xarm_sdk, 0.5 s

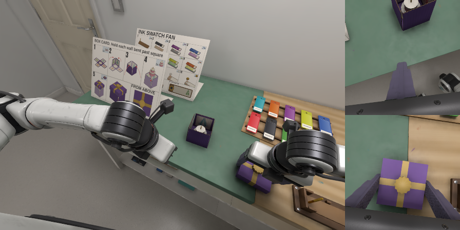R 372 -238 19, 25 -11 -96, -41 -91 0, 97. L 368 74 70, 33 -17 -93, -46 -89 0, 0. Base. Camera 149 13 491, 67 11 -73, 17 -99 0
right.set_servo_cartesian([372.4, -238.4, 18.9, -179.7, -15.7, -24.3])
right.set_gripper_position(647)
left.set_servo_cartesian([367.6, 74.3, 70.3, 179.9, -21.8, -27.6])
left.set_gripper_position(0)
base.move(0.0, 0.0, 0.0)

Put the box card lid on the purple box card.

right.set_servo_cartesian([377.2, -231.7, 41.9, -179.8, -15.7, -23.8])
right.set_gripper_position(607)
left.set_servo_cartesian([367.6, 74.2, 70.3, 179.9, -21.8, -27.6])
